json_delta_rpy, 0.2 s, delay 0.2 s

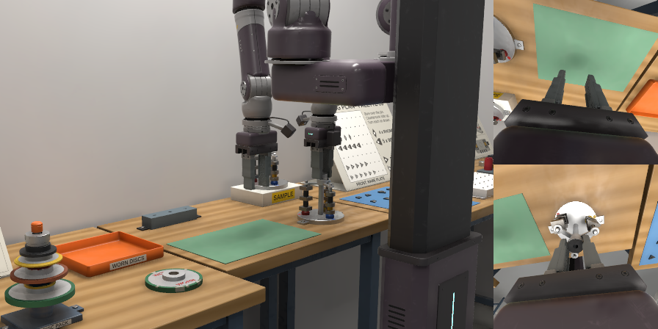R 253 -138 123, 0 0 -100, -1 -100 0, 28. L 264 95 130, 0 0 -100, 0 100 0, 39. Base. Camera -811 1201 446, 70 -70 -17, -71 -71 0

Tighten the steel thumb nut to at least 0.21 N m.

{"right": {"position": {"x": -0.3, "y": 0.1, "z": 0.0}, "rotation": {"roll": 0.0, "pitch": 0.0, "yaw": -22.9}, "grip": 0.00}}
